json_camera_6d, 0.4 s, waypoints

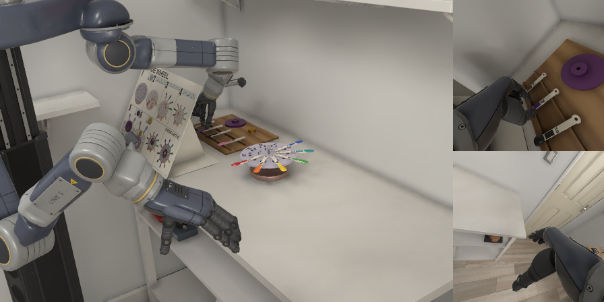R -47 155 862, 15 86 49, 99 -16 -2, 96, tips 15 -12 123, 21 106 124, 4 106 125, -13 107 122, -28 104 102. L -78 -98 1845, -9 94 33, 50 32 -81, 7, tips 15 -31 125, 15 -62 125, 6 -44 74, -10 -40 66, -22 -39 59. Base. Camera 1496, -7 -91 -41
{"right": {"position": [-0.047, 0.155, 0.862], "rotation": [-0.059, -0.484, 0.873, 0.987, -0.160, -0.022], "gripper": 0.096, "thumb": [0.015, -0.012, 0.123], "index": [0.021, 0.106, 0.124], "middle": [0.004, 0.106, 0.125], "ring": [-0.013, 0.107, 0.122], "little": [-0.028, 0.104, 0.102]}, "left": {"position": [-0.078, -0.098, 1.845], "rotation": [0.864, -0.091, 0.495, 0.496, 0.325, -0.805], "gripper": 0.007, "thumb": [0.015, -0.031, 0.125], "index": [0.015, -0.062, 0.125], "middle": [0.006, -0.044, 0.074], "ring": [-0.010, -0.040, 0.066], "little": [-0.022, -0.039, 0.059]}, "base": [0.000, 0.000, 0.000]}

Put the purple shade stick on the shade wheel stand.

{"right": {"position": [-0.047, 0.155, 0.862], "rotation": [-0.059, -0.485, 0.873, 0.987, -0.161, -0.023], "gripper": 0.096, "thumb": [0.015, -0.012, 0.123], "index": [0.021, 0.106, 0.124], "middle": [0.004, 0.106, 0.125], "ring": [-0.013, 0.107, 0.122], "little": [-0.028, 0.104, 0.102]}, "left": {"position": [-0.077, -0.083, 1.850], "rotation": [0.861, -0.093, 0.500, 0.502, 0.315, -0.805], "gripper": 0.006, "thumb": [0.016, -0.031, 0.124], "index": [0.015, -0.062, 0.125], "middle": [0.006, -0.043, 0.074], "ring": [-0.010, -0.040, 0.066], "little": [-0.021, -0.039, 0.060]}, "base": [0.000, 0.000, 0.000]}
